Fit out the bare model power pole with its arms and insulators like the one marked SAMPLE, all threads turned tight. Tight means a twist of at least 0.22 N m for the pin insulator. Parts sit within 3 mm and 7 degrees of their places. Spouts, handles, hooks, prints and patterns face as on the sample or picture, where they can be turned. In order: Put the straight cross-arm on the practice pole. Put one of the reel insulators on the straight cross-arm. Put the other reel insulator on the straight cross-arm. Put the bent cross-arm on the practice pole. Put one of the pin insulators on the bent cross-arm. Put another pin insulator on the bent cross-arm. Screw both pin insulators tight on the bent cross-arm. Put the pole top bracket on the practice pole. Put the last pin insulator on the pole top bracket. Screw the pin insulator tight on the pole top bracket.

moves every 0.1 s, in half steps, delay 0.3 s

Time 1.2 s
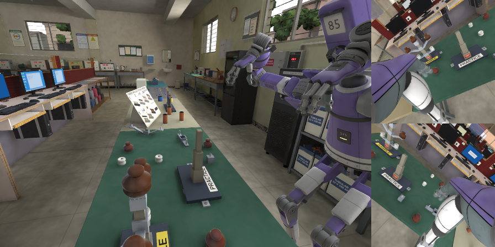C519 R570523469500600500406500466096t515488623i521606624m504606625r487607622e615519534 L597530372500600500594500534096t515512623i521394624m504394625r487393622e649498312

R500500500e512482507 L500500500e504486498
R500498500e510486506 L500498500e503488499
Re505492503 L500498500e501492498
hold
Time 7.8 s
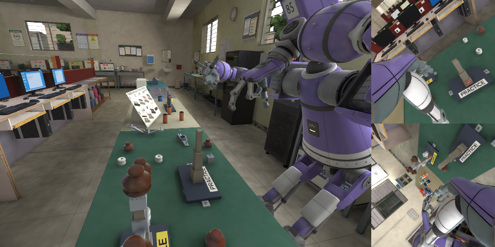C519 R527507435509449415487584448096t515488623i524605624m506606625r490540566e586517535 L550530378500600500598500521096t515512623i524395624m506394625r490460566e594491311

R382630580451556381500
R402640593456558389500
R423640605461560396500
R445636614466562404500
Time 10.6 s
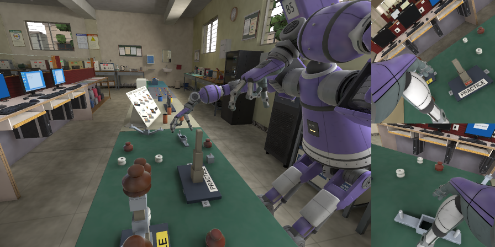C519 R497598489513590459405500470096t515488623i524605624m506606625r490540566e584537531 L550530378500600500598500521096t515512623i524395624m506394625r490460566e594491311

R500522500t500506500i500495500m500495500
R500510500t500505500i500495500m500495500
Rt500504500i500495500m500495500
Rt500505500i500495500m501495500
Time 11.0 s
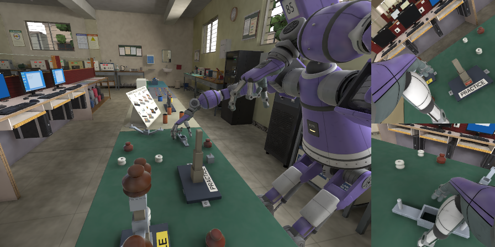C519 R497608489513590459405500469087t515496624i524596625m506600625r490540566e583542529 L550530378500600500598500521096t515512623i524395624m506394625r490460566e594491311

Rt500505500i500495500m501495500
Ri500495500m500495500
Rt500504500i500495500m500495500
Rt500504500i500495500m500495500
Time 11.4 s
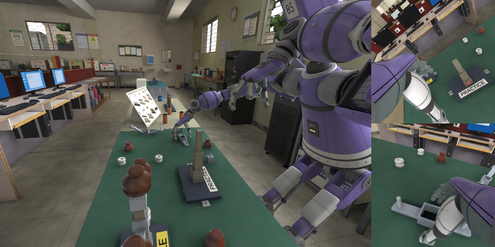C519 R497609489513591459405500470075t515502624i524590625m506594625r490540566e583543529 L550530378500600500598500521096t515512623i524395624m506394625r490460566e594491311

Rt500504500i500495500m500495500
Rt500504500i500495500m500495500
Rt500504500i500495500m500495500
Rt500504500i500495500m500495500
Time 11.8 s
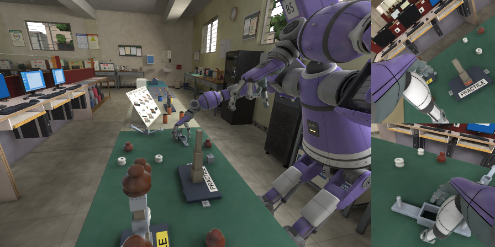C519 R497609489513591460405500470064t515507624i524584625m506588625r490540566e583543529 L550530378500600500598500521096t515512623i524395624m506394625r490460566e594491311

Rt500504500i500495500m500495500
Rt500504500i500495500m500495500
Rt500504500i500495500m500495500
Rt500504500i500495500m500495500
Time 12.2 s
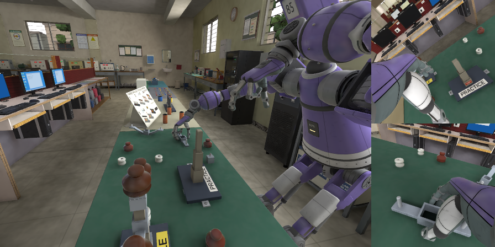C519 R497609489513591460405500470053t515511624i524578625m506582625r490540566e583543529 L550530378500600500598500521096t515512623i524395624m506394625r490460566e594491311

Rt500504500i500495500m500495500
Rt500504500i500494500m500495500
Rt500505500i500497500m500495500
Rt500499500i500500499m500495500
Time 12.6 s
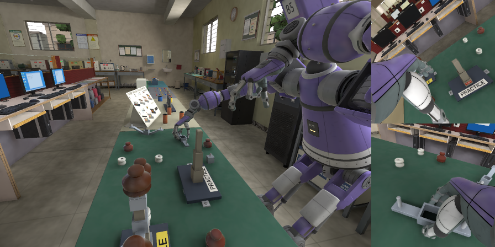C519 R497609489513591460405500470043t515516624i524572626m506575625r490540566e583543529 L550530378500600500598500521096t515512623i524395624m506394625r490460566e594491311

Rm500495500
Rt500505499i499496499m500499499
R500496500t501514498i499493499m500497498r500500498
R500472500t501520496i499490498m500495497r500500497
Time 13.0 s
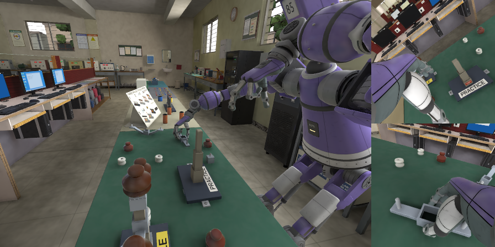C519 R497609489513591459405500470037t515518625i524569626m506570626r490540566e583543529 L550530378500600500598500521096t515512623i524395624m506394625r490460566e594491311

R500442500t502520496i499490498m500493498
R500416500500502500500r500500497
R500400500t502518497m499492498r500500497
R501392491500502500500
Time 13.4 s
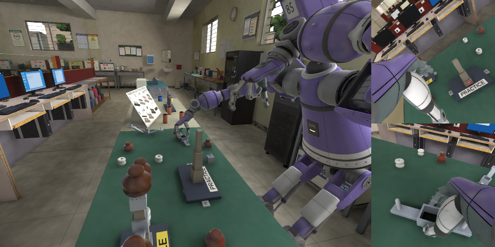C519 R498607489513591460405500469035t515519624i524568625m506569625r490540565e583542529 L550530378500600500598500521096t515512623i524395624m506394625r490460566e594491311

R502394480500502500500r500500497
R507404465500502500500
R510414448500502500500
R512426428t502518496r500501497
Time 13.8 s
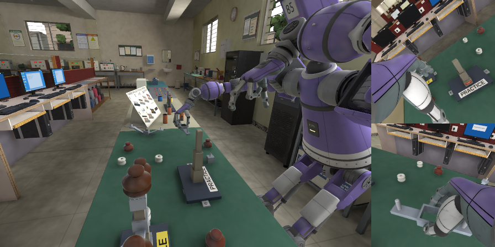C519 R498587488512591460404500471035t515519624i524568625m506569625r490540561e586532533 L550530378500600500598500521096t515512623i524395624m506394625r490460566e594491311

R512438415498502499500e483496493
R515454407e473500487
R517464403500502500500r500501499
R516468401500502500500
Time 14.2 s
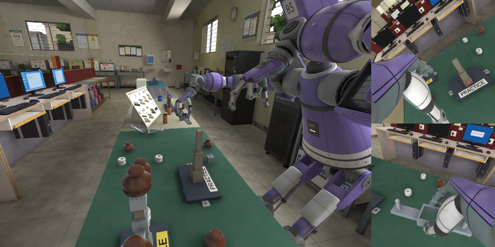C519 R499568477511591460404500472035t515519624i524568625m506569625r490541559e585528534 L550530378500600500598500521096t515512623i524395624m506394625r490460566e594491311

R516466401498502499500
R517466399498502499500
R517466399
R516468401500502500500
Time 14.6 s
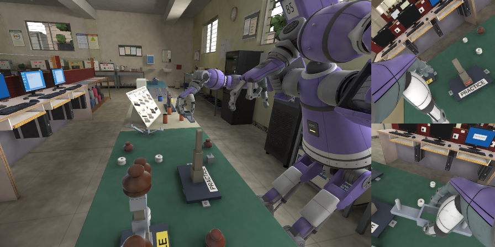C519 R503560457511591460403500474035t515519624i524568625m506569625r490542556e578530530 L550530378500600500598500521096t515512623i524395624m506394625r490460566e594491311

R515468402
R517466399500502500500
R517466399500504500500e440496428
R517468399e443490423
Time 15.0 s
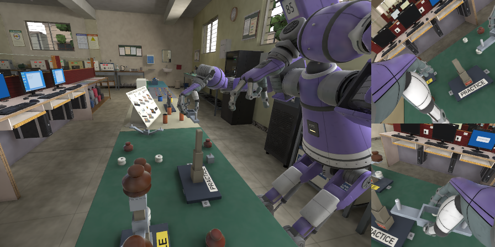C519 R506553435510591459403500475034t515519624i524568625m506569625r490542556e566533520 L550530378500600500598500521096t515512623i524395624m506394625r490460566e594491311

R518472402e449492420
R518484402500502500500e455492418
R516498405
R512520431
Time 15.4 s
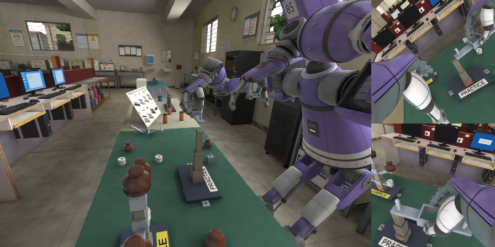C519 R509546414510591459403500477034t515519624i524568625m506569625r490542556e553533504 L550530378500600500598500521096t515512623i524395624m506394625r490460566e594491311

R508534463497502501500
R503530488
Ri499489497m500493498r500501499
hold
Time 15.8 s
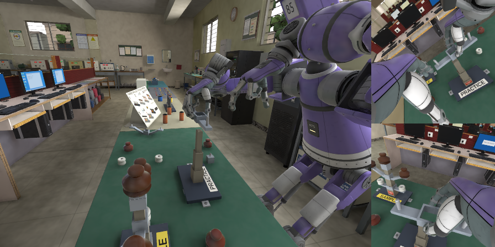C519 R513545394509591459402500478034t515519624i524568625m506569625r490542556e545533488 L550530378500600500598500521096t515512623i524395624m506394625r490460566e594491311

hold
R498506499496504500500
R496512500494506499500
R497512501496504500500
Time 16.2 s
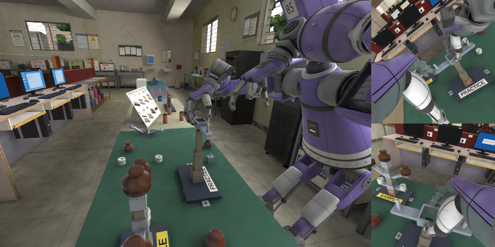C519 R513549393509590458402500479034t515519624i524568625m506569625r490543556e546535487 L550530378500600500598500521096t515512623i524395624m506394625r490460566e594491311

R497512501
R500528500
R500548500
R500566500
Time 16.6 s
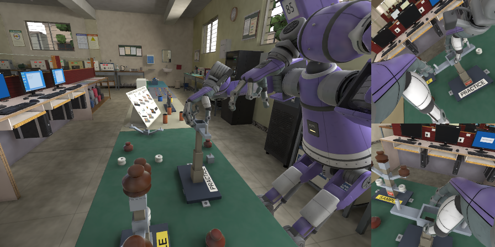C519 R512551393508589455402499482034t515519624i524568625m506569625r490543555e546537488 L550530378500600500598500521096t515512623i524395624m506394625r490460566e594491311

R499572502
R499562502
R500548500e510518506
R500534500e507510504
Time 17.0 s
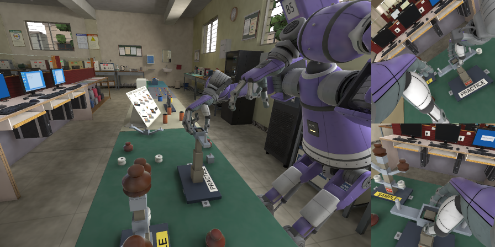C519 R512560392508589455402499482034t515519624i524568625m506569625r490543555e548543489 L550530378500600500598500521096t515512623i524395624m506394625r490460566e594491311

R500522500e505508503
R500516500e503508502
R500518500e503508502
R502530501t503518497
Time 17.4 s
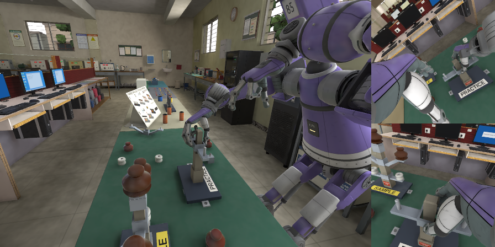C519 R512571393508589455402499482034t515519624i524568625m506569625r490543555e551548491 L550530378500600500598500521096t515512623i524395624m506394625r490460566e594491311

R500544500
R500558500
R500562500
R500554500
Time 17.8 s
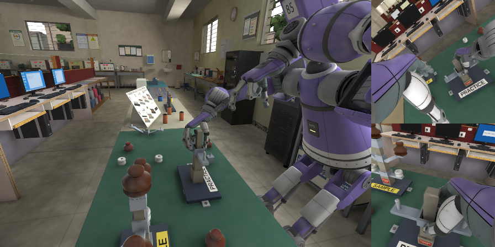C519 R512576393508589455402499482035t515519624i524568625m506569625r490543555e552550491 L550530378500600500598500521096t515512623i524395624m506394625r490460566e594491311

R500540500
R500524500
R500516500
hold
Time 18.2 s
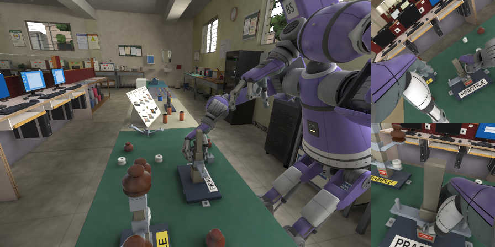C519 R512589393508589455402499482035t515519625i524568625m506569625r490543555e555556491 L550530378500600500598500521096t515512623i524395624m506394625r490460566e594491311

hold
Rt501514498i499491498m500496499
R500498500t500505499i499497499m500498499
R500492500t500499500i500501500m500501500e495490501
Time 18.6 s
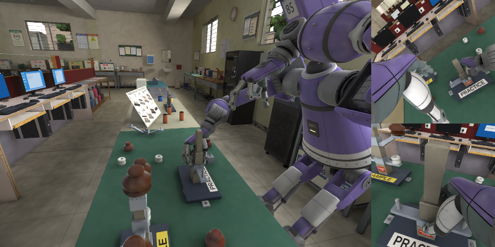C519 R512592393508589455402499482035t516519625i524568625m506569625r490543555e556557491 L550530378500600500598500521096t515512623i524395624m506394625r490460566e594491311

R500484500t500499500i500501500m500501500
R500466500t500498500i500502500m500502500
R499452506504500500500t500498500i500502500m500503500
R489446531513500501500t500495500i500507500m500507500r500499502
R482456559521498503500t500494500i500510500m500509500r500499505
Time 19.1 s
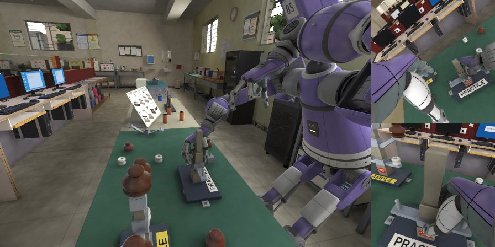C519 R512590393508589455402499482038t515517625i524570625m506570625r490543555e556556491 L550530378500600500598500521096t515512623i524395624m506394625r490460566e594491311

R476470577526498503500t500497500r500499505
R475484583528498504500m500504500r500499505e501458538
R476504581528498504500t500501500r500499505e507468536
R476524577528498504500r500499505e510482531
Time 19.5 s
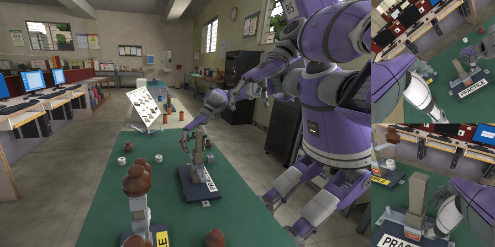C519 R510580402506594465402499481051t515512625i524578626m506578625r490542559e553549494 L550530378500600500598500521096t515512623i524395624m506394625r490460566e594491311

R481552561528498504500r500499504e509500517
R486568540527498506500e506512501
R493566519522498506500
R499552506516500505500
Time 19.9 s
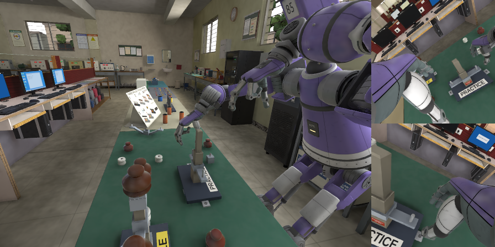C519 R504583419503599485402500480053t515512625i524580625m506580625r490541565e555543502 L550530378500600500598500521096t515512623i524395624m506394625r490460566e594492311

R500530500
R500510500503500499500
hold
hold
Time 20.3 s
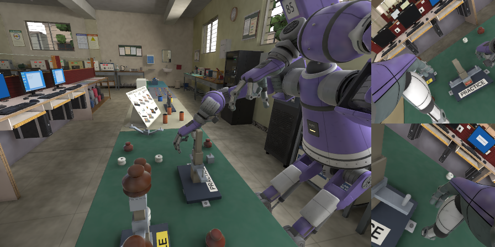C519 R503595424500600499402500479053t515512625i524580625m506580625r490540566e555546500 L550530378500600500598500521096t515512623i524395624m506394625r490460566e594491311

hold
B508497500
B522491500
R496504500500500500500 B536485501
B546481501
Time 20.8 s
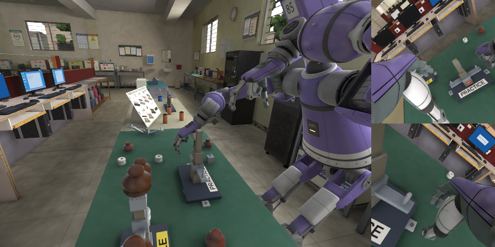C519 R503596424500600500402500479053t515512625i524580625m506580625r490540566e555546500 L550530378500600500598500521096t515512623i524395624m506394625r490460566e594491311

B551479501
B547481500
B537484500
B524490500
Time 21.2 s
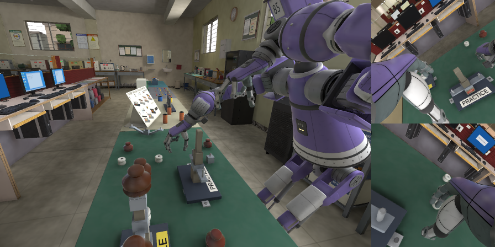C519 R489596426500600500402500479053t515512625i524580625m506580625r490540566e541547502 L536530381500600500598500521096t515512623i524395624m506394625r490460566e580491313

hold
hold
hold
hold
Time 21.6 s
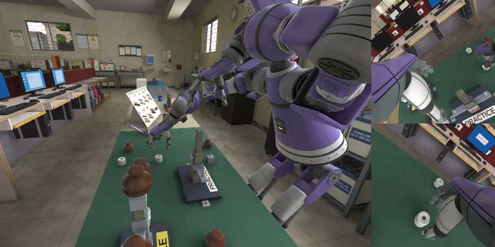C519 R470596429500600500402500479053t515512625i524580625m506580625r490540566e523547506 L517530384500600500598500521096t515512623i524395624m506394625r490460566e562491316

hold
hold
hold
R500502500i500499500m500499500 L502500497i500502501
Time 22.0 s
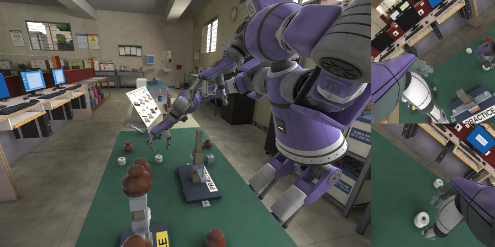C519 R472595429500600500402500479053t515512625i524580625m506580625r490540566e523547505 L519530384500600500598500521096t515512623i524395624m506394625r490460566e562491316

R494524499t500505500i500495500m500495500 L500500477500496500500t500494501i500509501m500506500
R490546497 L498502452500490500500t500489501i500514501m500512500
R495556497i500495500m500495500 L497502429500486500500t500489501i500512500m500512500
R499552497t500505500i500495500m500495500 L498502416500484500500t500488500i500509499m500512500
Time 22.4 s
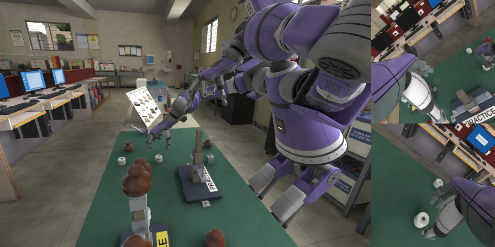C519 R471596429500600500402500479053t515512625i524580625m506580625r490540566e523547505 L518530384500600500598500521096t515512623i524395624m506394625r490460566e562491316

R500536500t500505500i500495500m500495500 L498502411500484500500t500494500i500504500m500505500
R500522500t500505500i500495500m500495500 L499502409500484500500t500494500i500503500m500505500e565522464
R500510500t500506500i500495500m500495500 L499502409498484499500t500496500i500502500m500502500
Rt500506500i500495500m500495500 L497502413497484501500t500491500i500505500m500504500r500500498
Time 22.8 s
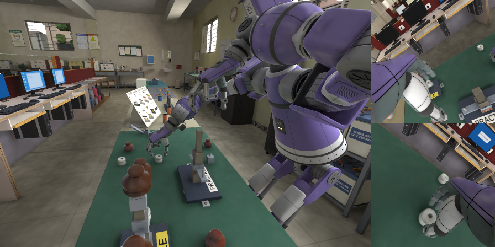C519 R470606429500600500402500479042t515517625i524574625m506574625r490540566e524551504 L518530370500600500595500530076t515500624i524410625m506407625r490460566e571496309

Rt500506500i500495500m500495500 L497502429500486500500t500498500i500501500m500501500r500500501
Rt500502500i500499500m500499500 L498500448500490500500t500501500i500499500r500500501
Rt500509498i499497499m500497499r500500499 L500500472r500500501
Rt501516495i499494498m500494497r500500497
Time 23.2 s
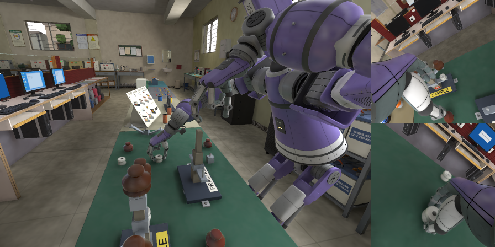C519 R470609429500600500402500479030t515523625i524568626m506568626r490540566e525552503 L517531351500600500591500541065t515493624i524414625m506412625r490460565e584501302

Rt501520494i499492497m499491496 Li500499500
Rt501518495r500500497 L499500502
Rt501518495i499491498m499490497r500500497 L500500500500498500500
R500496500m500490497 L500500500
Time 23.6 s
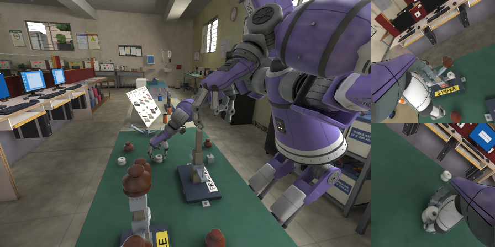C519 R470609429500600500402500479028t515525625i524567625m507568626r490540565e525552503 L517531344500600500589500545065t515493624i524413625m506412625r490460566e588503300

R500478496r500500497
R500458488
R504448465r500501497e478482478
R508446442e470484460
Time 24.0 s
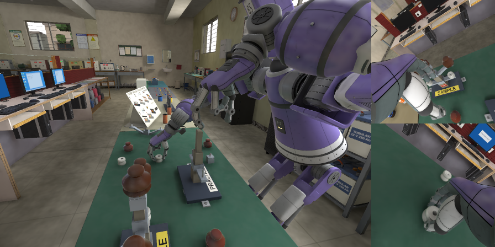C519 R470609429500600500402500479027t515525624i524567625m506568625r490540561e525552503 L517531344500600500589500546066t515494624i524413625m506412625r490460566e588503300

R509452429e470490443
R506456425r500501498e473492436
R507460423e475490432
R510462423e477490429
